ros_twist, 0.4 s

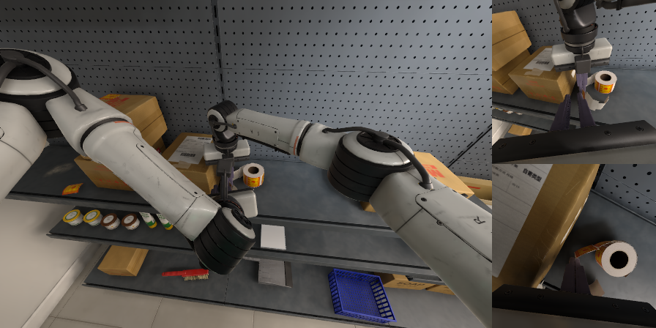R 545 98 938, 8 3 -100, 28 -96 0, 0. L 450 101 1011, 79 23 -57, 29 -96 0, 17. Base. Head 5 41. Camera 154 7 1370, 75 6 -66, 8 -100 0

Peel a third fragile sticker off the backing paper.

right_twist: {linear: {x: 0.000, y: 0.000, z: 0.000}, angular: {x: 0.00, y: 0.00, z: 0.00}}
right_gripper: {position: 0.000}
left_twist: {linear: {x: 0.019, y: -0.002, z: -0.060}, angular: {x: 0.00, y: 0.00, z: 0.00}}
left_gripper: {position: 0.017}
cmd_vel: {linear: {x: 0.000, y: 0.000}, angular: {z: 0.000}}
head: {pan: 0.00, tilt: 0.00}
